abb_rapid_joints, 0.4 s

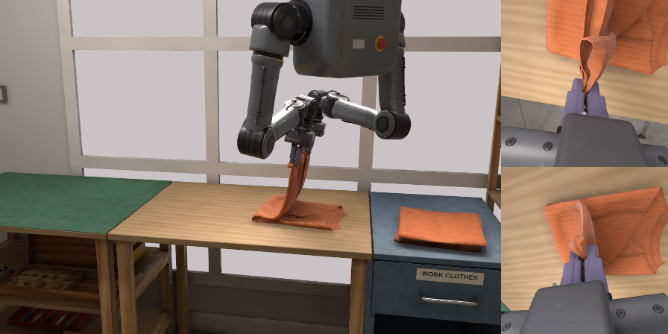R joints -21 -9 1 124 -12 -94 65, 340 -192 1034, 16 10 -98, -84 -52 -19, 8. L joints 3 11 -64 114 -12 -107 18, 236 -26 1032, 16 10 -98, -83 -52 -19, 8. Torso joints 751. Base. Camera -1118 1261 1478, 76 -61 -24, -63 -78 0
T_ROB_R: MoveAbsJ [-20.8,-8.6,1.3,123.8,-11.9,-94.2,65.2], vmax, fine, tool0;
T_ROB_R: g_MoveTo 7.7;
T_ROB_L: MoveAbsJ [3.1,11.3,-64.4,113.8,-11.8,-106.5,18.0], vmax, fine, tool0;
T_ROB_L: g_MoveTo 7.6;
Set_torso [750.9];
Set_base [0.0,0.0,0.0];

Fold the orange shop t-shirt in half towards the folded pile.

T_ROB_R: MoveAbsJ [-20.2,-8.3,0.7,123.7,-11.7,-94.5,65.8], vmax, fine, tool0;
T_ROB_R: g_MoveTo 6.1;
T_ROB_L: MoveAbsJ [3.1,11.8,-63.8,114.5,-11.9,-106.2,17.6], vmax, fine, tool0;
T_ROB_L: g_MoveTo 6.3;
Set_base [-0.3,-0.2,0.0];
